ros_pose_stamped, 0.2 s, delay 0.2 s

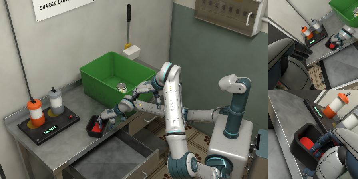R 722 -45 940, 15 6 -99, 95 28 16, 35, tips 15 23 122, 21 73 123, 4 72 123, -12 73 119, -28 75 108. L 417 116 1345, 0 0 -100, -98 21 0, 93, tips 15 10 122, 21 -103 119, 4 -105 123, -13 -106 119, -28 -102 98. Camera 72 1112 2205, 30 -74 -60, -93 -37 0
right_pose: {position: {x: 0.7220, y: -0.0449, z: 0.9403}, orientation: {x: 0.598, y: 0.798, z: 0.066, w: 0.041}}
right_gripper: {position: 0.0348}
right_thumb: {thumb_x: 0.0147, thumb_y: 0.0225, thumb_z: 0.1218}
right_index: {index_x: 0.0212, index_y: 0.0725, index_z: 0.1226}
right_middle: {middle_x: 0.0040, middle_y: 0.0722, middle_z: 0.1229}
right_ring: {ring_x: -0.0124, ring_y: 0.0731, ring_z: 0.1193}
right_little: {little_x: -0.0277, little_y: 0.0750, little_z: 0.1076}
left_pose: {position: {x: 0.4169, y: 0.1159, z: 1.3454}, orientation: {x: 0.629, y: -0.778, z: 0.000, w: 0.000}}
left_gripper: {position: 0.0931}
left_thumb: {thumb_x: 0.0150, thumb_y: 0.0097, thumb_z: 0.1220}
left_index: {index_x: 0.0213, index_y: -0.1034, index_z: 0.1191}
left_middle: {middle_x: 0.0040, middle_y: -0.1049, middle_z: 0.1229}
left_ring: {ring_x: -0.0126, ring_y: -0.1056, ring_z: 0.1194}
left_little: {little_x: -0.0283, little_y: -0.1015, little_z: 0.0984}

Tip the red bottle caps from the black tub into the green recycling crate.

right_pose: {position: {x: 0.7215, y: -0.0454, z: 0.9385}, orientation: {x: 0.598, y: 0.798, z: 0.067, w: 0.042}}
right_gripper: {position: 0.0354}
right_thumb: {thumb_x: 0.0145, thumb_y: 0.0225, thumb_z: 0.1218}
right_index: {index_x: 0.0212, index_y: 0.0733, index_z: 0.1231}
right_middle: {middle_x: 0.0041, middle_y: 0.0723, middle_z: 0.1229}
right_ring: {ring_x: -0.0125, ring_y: 0.0735, ring_z: 0.1193}
left_pose: {position: {x: 0.4169, y: 0.1160, z: 1.3455}, orientation: {x: 0.629, y: -0.778, z: 0.000, w: 0.000}}
